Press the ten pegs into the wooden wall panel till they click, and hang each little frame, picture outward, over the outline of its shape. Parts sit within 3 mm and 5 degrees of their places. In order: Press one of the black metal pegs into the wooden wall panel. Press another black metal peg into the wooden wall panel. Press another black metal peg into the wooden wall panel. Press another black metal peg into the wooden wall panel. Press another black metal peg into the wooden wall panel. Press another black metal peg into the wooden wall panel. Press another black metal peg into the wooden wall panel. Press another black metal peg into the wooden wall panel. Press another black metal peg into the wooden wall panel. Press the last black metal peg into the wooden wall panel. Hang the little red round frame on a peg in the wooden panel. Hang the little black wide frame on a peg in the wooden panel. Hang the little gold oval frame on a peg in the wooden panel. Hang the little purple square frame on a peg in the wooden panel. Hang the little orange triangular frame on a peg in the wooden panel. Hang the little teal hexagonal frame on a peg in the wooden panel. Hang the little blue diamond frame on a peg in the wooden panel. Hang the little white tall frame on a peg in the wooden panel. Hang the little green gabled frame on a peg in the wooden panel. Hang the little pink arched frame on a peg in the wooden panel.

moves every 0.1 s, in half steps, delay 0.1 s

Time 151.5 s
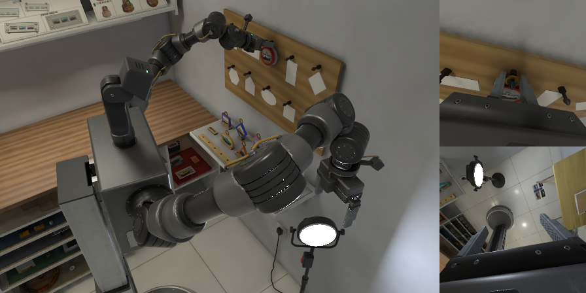C539 R570674399500600500538500407110e521607360 L551651607578535553556500417029e444649591

hold
hold
hold
hold
L499500497
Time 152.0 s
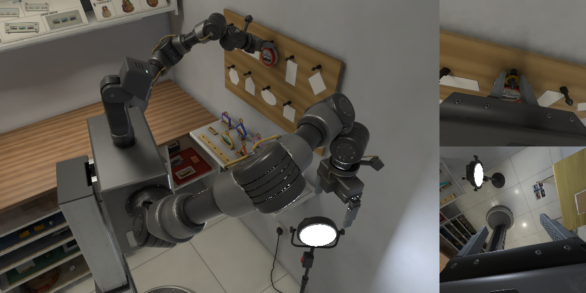C539 R570674399500600500538500407110e521607360 L551652608578535553556500417029e444650591

L499500497500500500511
hold
L500500500
hold
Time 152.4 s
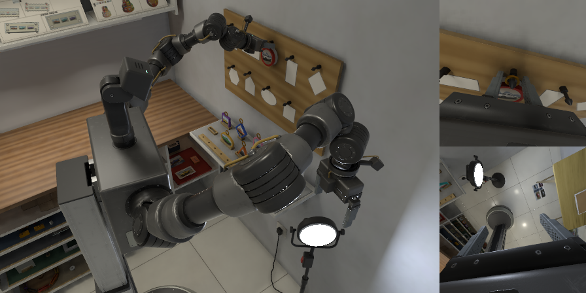C539 R570674399500600500538500407110e521607360 L551652607578535553556500417040e444650591

L486500491500500500512
L462498474
L441508457500502500500e466496512
L435528444500508500500e452496515
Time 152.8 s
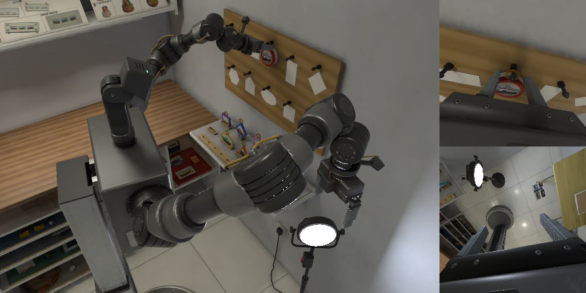C539 R570675399500600500538500407110e521607360 L545652603578535552556500417052e440650593

L449558440500514500500e449510519
L473586444500518500500e457534521
L493604451500522500500e469560521
L501610454499522502500
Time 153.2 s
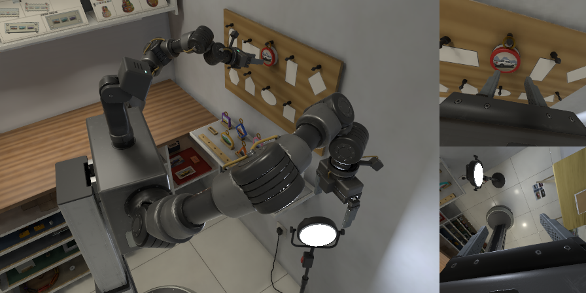C539 R569674398500600500538500407110e521607360 L538667591584534543546500411052e431656597

L499610453499522502500
L498606451500522500500
L496604450501520498500
L495604452501516498500
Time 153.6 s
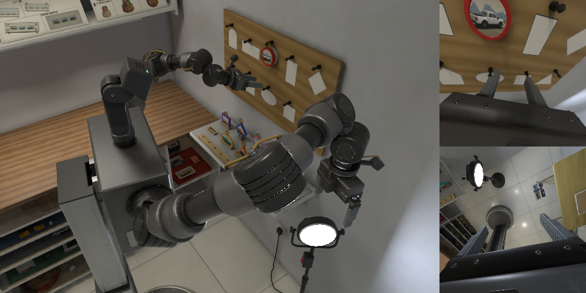C539 R570674399500600500538500407110e521607360 L538689581589534531533500405052e426670599

L495606454500512500500
L496608456e492562497
L498606457500500500500e503564497
L498606455500496500500e514572490
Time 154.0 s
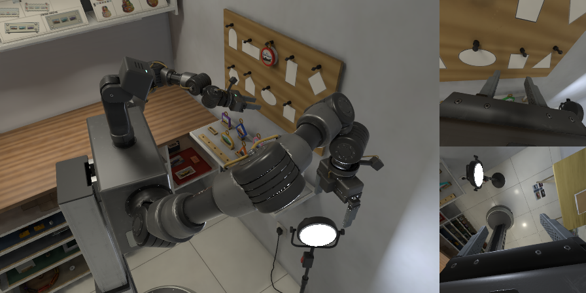C539 R570674399500600500538500407110e521607360 L538711572590534527528500404052e424683599

L497600459501492498500e520580484
L495590465501488498500e523592476
L496582469501484498500e525608464
L497576472500484500500e529622451
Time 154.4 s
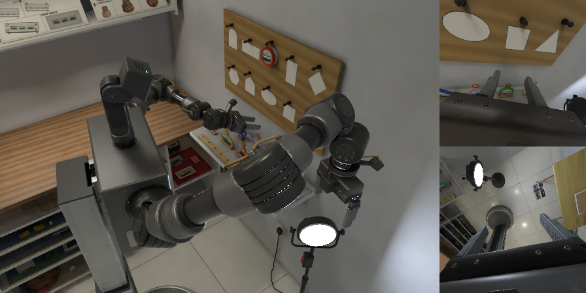C539 R570674399500600500538500407110e521607360 L537730564588534533535500406052e429701594

L496572475500484500500e534626438
L496572475501484498500e539628422
L498582476501482498500e541630404
L499596472501480498500e530632388
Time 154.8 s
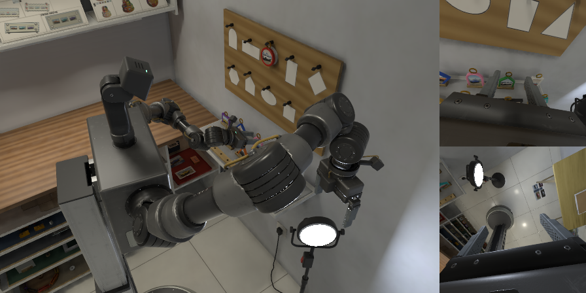C539 R570674399500600500538500407110e521607360 L536746559584535542545500411052e436726580

L502606475501480498500e505622386
L508610484503482499500e486604394
L514606496503488499500e483568425
L520600505501492498500e492538455
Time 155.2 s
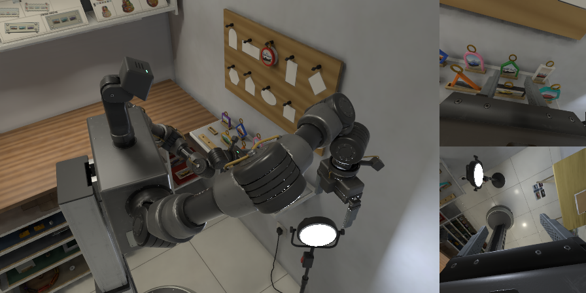C539 R570674398500600500538500407110e521607360 L537771555578535552555501417052e435747561

L520578509e499518478
L516554508
L511526506
hold
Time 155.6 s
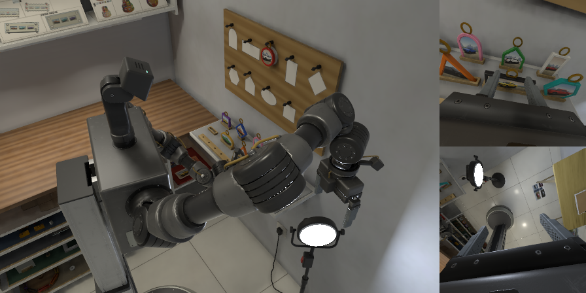C539 R570674399500600500538500407110e521607360 L540781557578534553556500417052e435749557

hold
L500498500
hold
hold
hold
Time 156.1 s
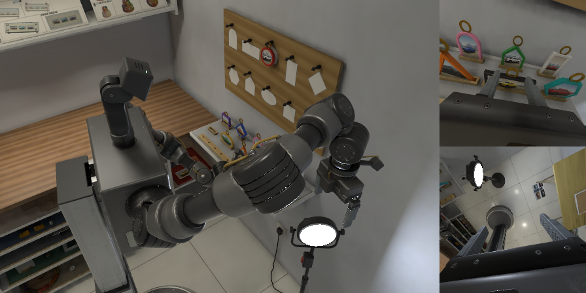C539 R570674399500600500538500407110e521607360 L540781557578534553556500417052e435749557

hold
L502500501
hold
hold
hold
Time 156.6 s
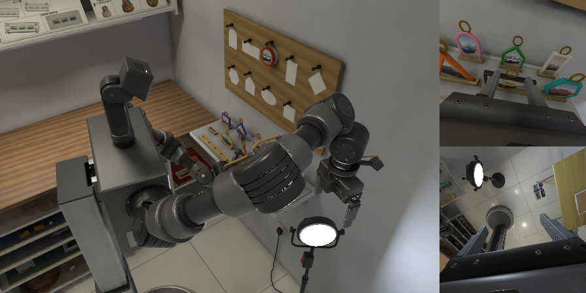C539 R570674399500600500538500407110e521607360 L540781557578534553556500417052e435749557

L516506510500500500488
L529510520
L532512524
L526512517
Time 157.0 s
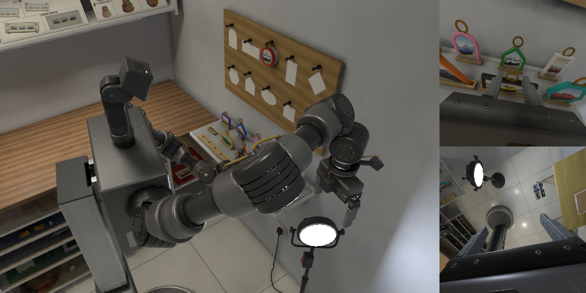C539 R570674399500600500538500407110e521607360 L545783560578534553556500417040e437749557

L516506510
hold
L500498500500502500500
L498500499500502500460
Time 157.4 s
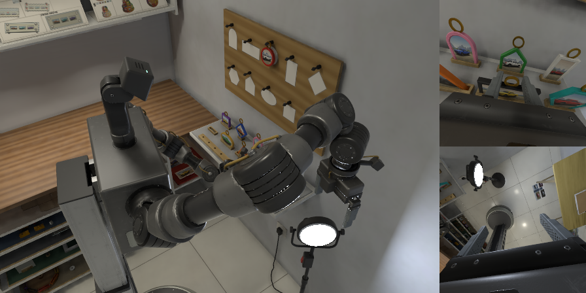C539 R570674399500600500538500407110e521607360 L547783561578534553556500417040e438748557

hold
hold
hold
hold
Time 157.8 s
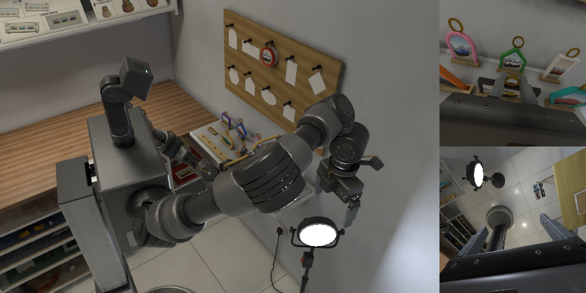C539 R570674399500600500538500407110e521607360 L547783561578534552555500417029e438748557

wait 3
Le498504493
Le487520477
Le478534461
Le473538450
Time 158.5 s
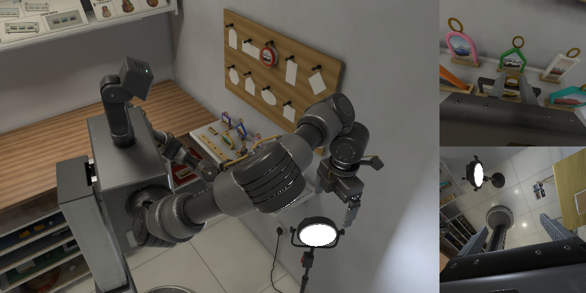C539 R570674399500600500538500407110e521607360 L547783561578534552555500417029e435752553

Le476536445
L500500500e478534442
Le481534439
Le484530435
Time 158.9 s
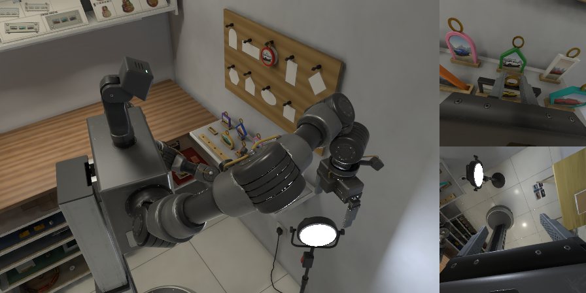C539 R570674399500600500538500407110e521607360 L547783561578534552555500417029e431759541

Le487526434
Le492524432
Le495522428
L500496500e499518428
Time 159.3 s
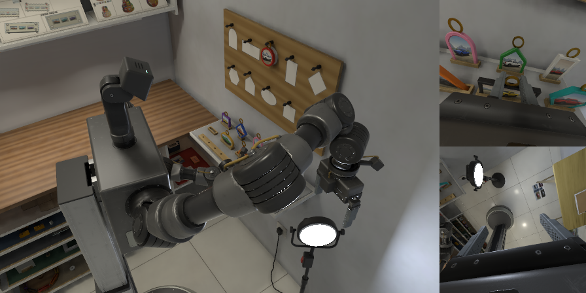C539 R570674399500600500538500407110e521607360 L547783561578534552555500417029e429764528

L498474499e501508454
L498446499
L499416502
L499396504
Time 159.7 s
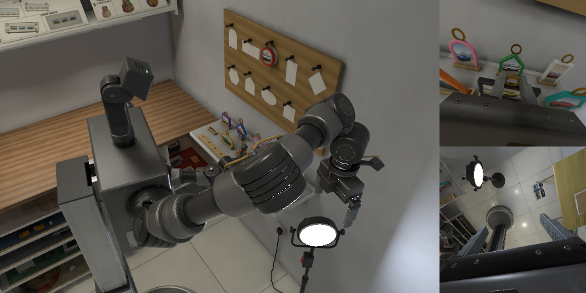C539 R570674399500600500538500407110e521607360 L547774561578534552555500417029e430765522

L496386511
L492386518500498500500
L488388530
L482392540
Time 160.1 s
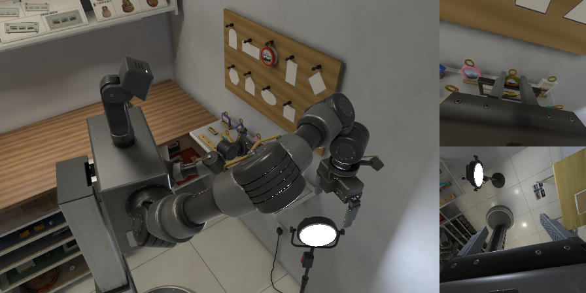C539 R570674399500600500538500407110e521607360 L545748566578534553556500417029e435763525

L476398553e522480554
L471404560
L469406566
L469406567
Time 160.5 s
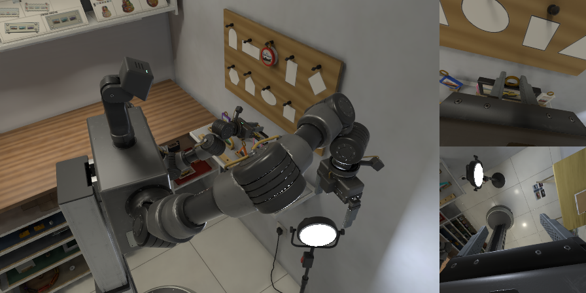C539 R570674399500600500538500407110e521607360 L540731576578535553556500417029e439758537

L469408566
L469406566501500498500
L467408567
L467412567
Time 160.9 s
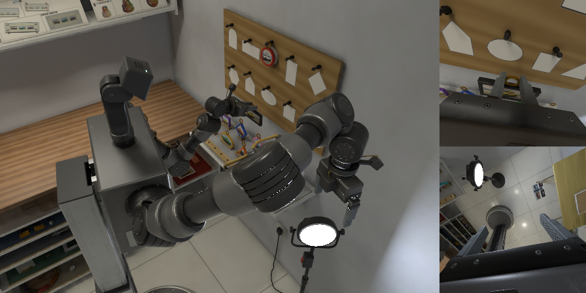C539 R570674399500600500538500407110e521607360 L532709592578534552556500417029e454754530

L467414565
L467412567
L465410572
L461408576
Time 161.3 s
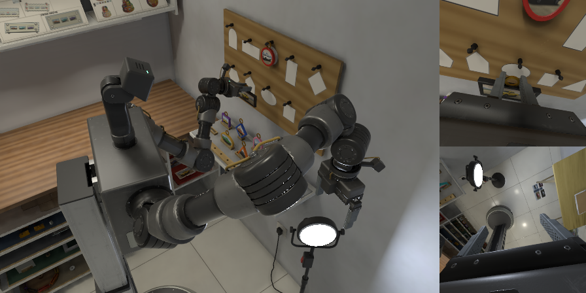C539 R570675398500600500538500407110e521607360 L527694603578534552556500417029e477737528

L463408572
L467408565
L470406564
L472408564
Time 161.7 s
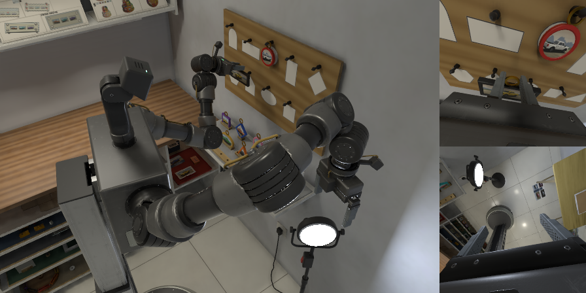C539 R570674399500600500538500407110e521607360 L520675617578534553556500417029e483719543

L485416569
L501428570
L520452560
L529474539
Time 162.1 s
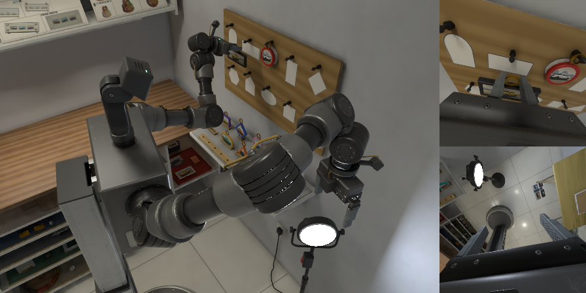C539 R570674399500600500538500407110e521607360 L520661632578534552556500417029e484705556

L524490517
hold
hold
hold
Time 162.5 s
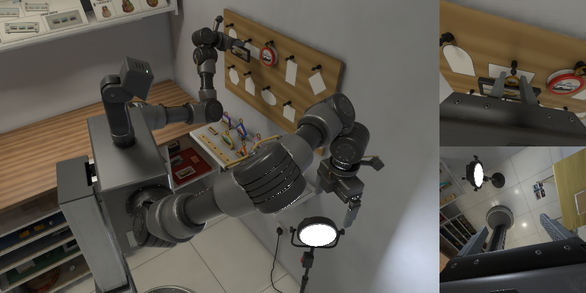C539 R570674399500600500538500407110e521607360 L522660633578534553556500417029e483703557

hold
hold
hold
hold
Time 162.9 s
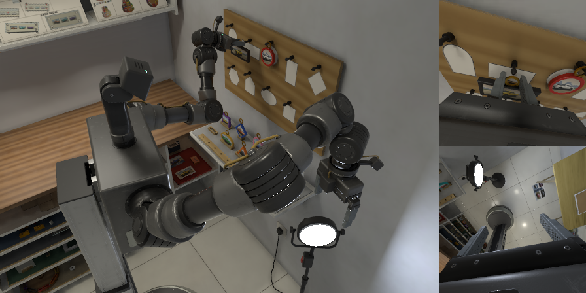C539 R570674399500600500538500407110e521607360 L522660633578534553556500417029e483703557

hold
L514498509
L526498517
L533498522
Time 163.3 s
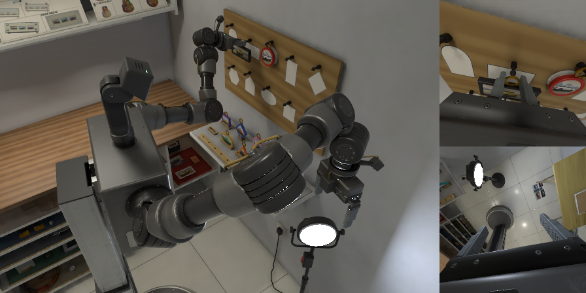C539 R570674399500600500538500407110e521607360 L525660635578534553556500417029e483702558

L529498520
L522500516
L516502510
L509506505
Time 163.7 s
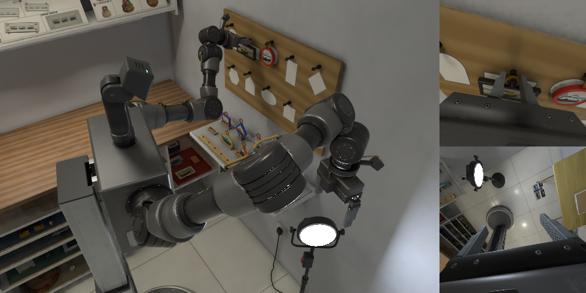C539 R570674399500600500538500407110e521607360 L530660638578534553556500417029e483701559

L502510501
L500508500
hold
hold
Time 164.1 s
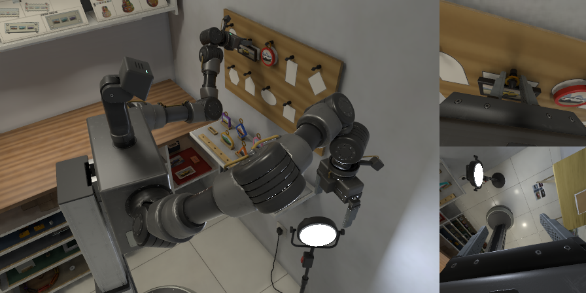C539 R570674399500600500538500407110e521607360 L531662639578534553556500417029e483702559

hold
hold
hold
L500500500500500500511
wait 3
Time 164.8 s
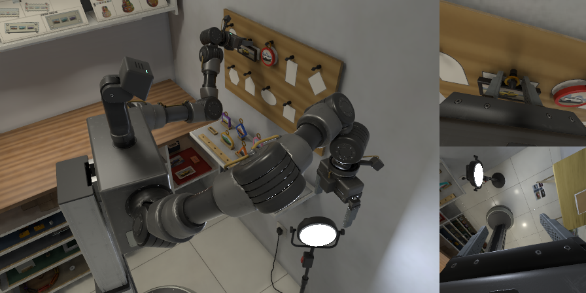C539 R570674399500600500538500407110e521607360 L531661639578534553556500417040e483702559

L484500490500500500512
L458498473
L436510457
L428536452
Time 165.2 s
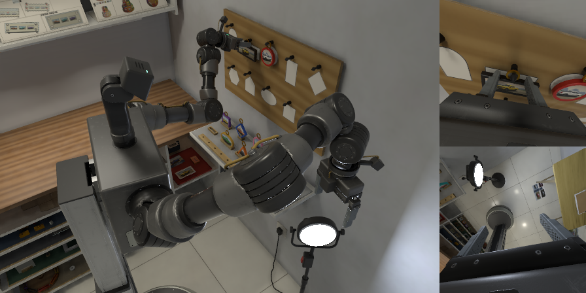C539 R570674399500600500538500407110e521607360 L523662634578534553556500417052e483704557

L435570457
L453596469
L469610479
L474618483
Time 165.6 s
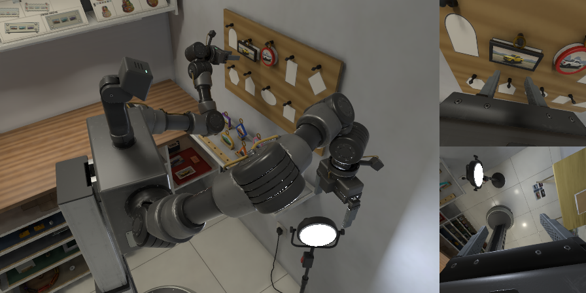C539 R570674399500600500538500407110e521607360 L513679627578533553556500417052e486714544

L472618482
L472614482
L470614483
L470614483
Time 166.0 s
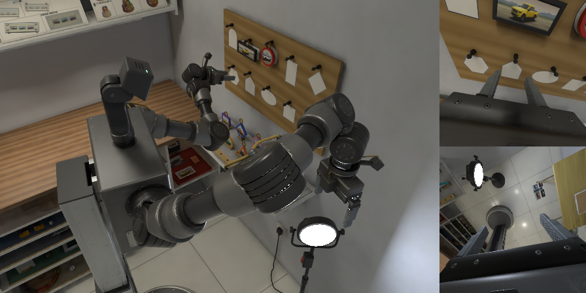C539 R570674399500600500538500407110e521607360 L507703623578533553556500417052e492715529

L472614484
L472616484
L470618483
L470616481
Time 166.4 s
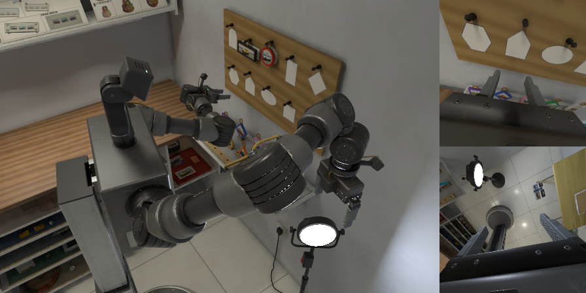C539 R570675399500600500538500407110e521607360 L502726620578533553556500417052e498700525

L470618481497500503500
L472618482
L477620486
L488616492
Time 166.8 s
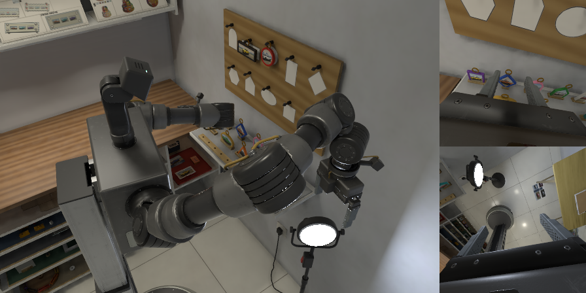C539 R570674399500600500538500407110e521607360 L496750617578534553556500417052e497691538

L498616499
L509612505
L514594509
L514570509
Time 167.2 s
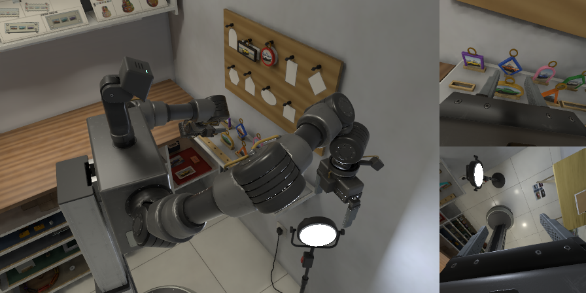C539 R570674399500600500538500407110e521607360 L498774618578534552556500417052e490696550

L509540505
L504518501
hold
hold
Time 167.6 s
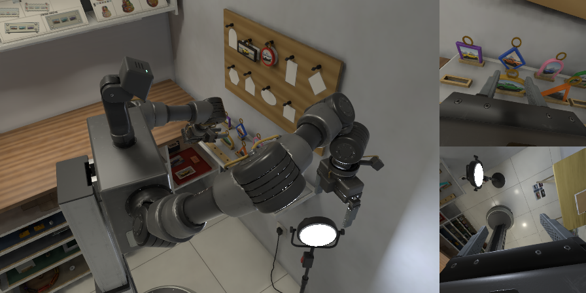C539 R570674399500600500538500407110e521607360 L499777618578534552556500417052e489699551

hold
hold
L514506509500500500488
L528512518
L533512520
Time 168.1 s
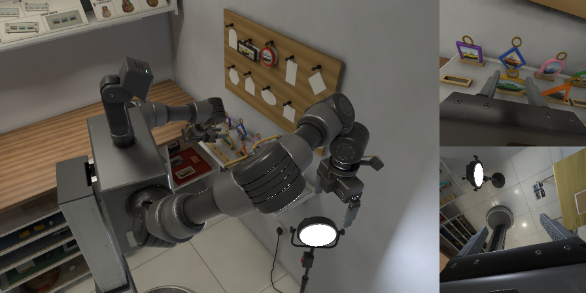C539 R570674399500600500538500407110e521607360 L502779620578534552556500417040e488700551

L526510517
L516506510
hold
hold
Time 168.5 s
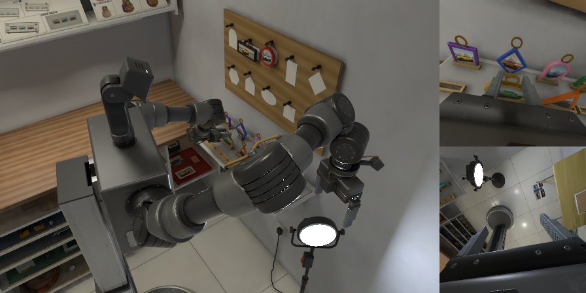C539 R570674399500600500538500407110e521607360 L505780622578535552556500417040e488701551

L498498499500500500460
hold
hold
hold
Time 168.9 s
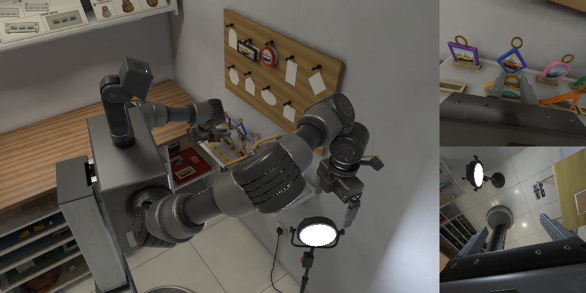C539 R570674399500600500538500407110e521607360 L505780622578535552556500417029e488701551

hold
hold
L500472500503500499500
L502442501
L502410501
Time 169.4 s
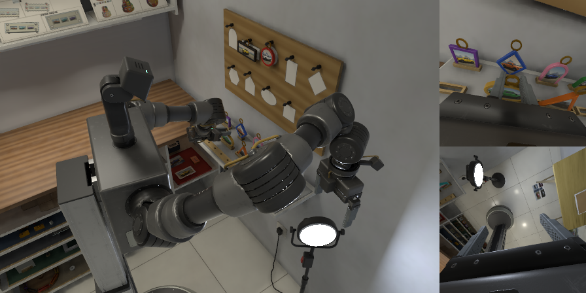C539 R570674399500600500538500407110e521607360 L505773623578534553556500417029e490698550

L504394495
L510384491
L520384484
L532390475
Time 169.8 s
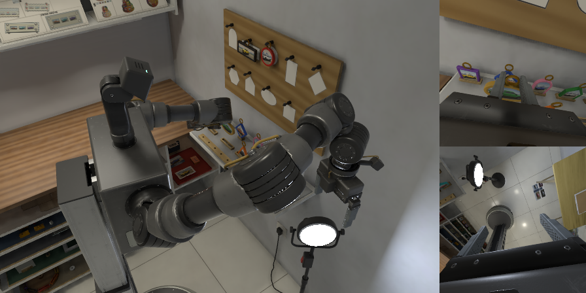C539 R570674399500600500538500407110e521607360 L507752621578534552556500417029e498690537

L541396467
L548404459
L552410454e512514398
L548426459e508496433
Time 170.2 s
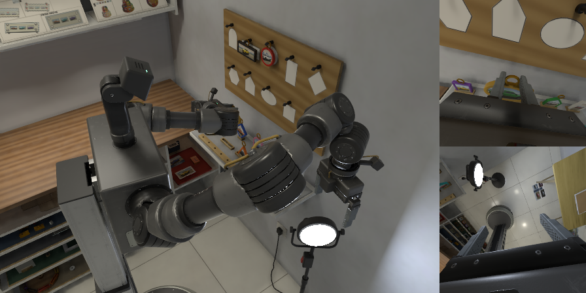C539 R570674399500600500538500407110e521607360 L517732613578534553556500417029e502692515

L541438466e511448474
L538442469e511412498
L544440464e506370500
L555430456e493324496
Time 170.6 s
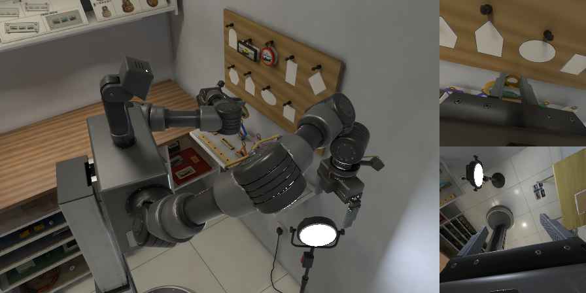C539 R570674399500600500538500407110e521607360 L525720606578533553556500417029e504674512

L570426456e479318487
L580430470e471354486
L570448492e477414492
L555470512e489462502
